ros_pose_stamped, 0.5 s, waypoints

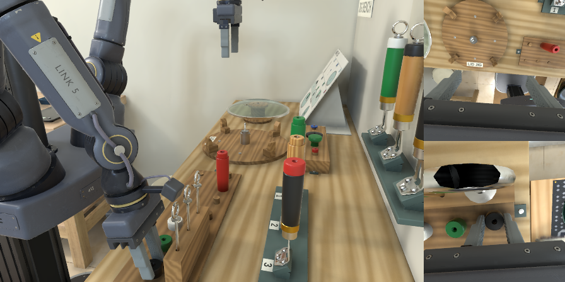R 406 -240 20, 21 0 -98, 0 -100 0, 32. L 428 294 321, 0 0 -100, 0 -100 0, 110. Base. Camera 637 -640 421, -26 89 -37, 96 27 -3
right_pose: {position: {x: 0.4061, y: -0.2399, z: 0.0199}, orientation: {x: -0.995, y: 0.000, z: -0.104, w: 0.000}}
right_gripper: {position: 0.0317}
left_pose: {position: {x: 0.4278, y: 0.2936, z: 0.3208}, orientation: {x: 1.000, y: 0.000, z: 0.000, w: 0.001}}
left_gripper: {position: 0.1100}
base: {forward: 0.0000, left: 0.0000, turn_left: 0.000}

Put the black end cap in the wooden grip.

right_pose: {position: {x: 0.4054, y: -0.2395, z: 0.0657}, orientation: {x: -0.995, y: 0.000, z: -0.103, w: 0.000}}
right_gripper: {position: 0.0000}
left_pose: {position: {x: 0.4276, y: 0.2936, z: 0.3209}, orientation: {x: 1.000, y: 0.000, z: 0.001, w: 0.000}}
base: {forward: -0.0001, left: -0.0001, turn_left: 0.000}
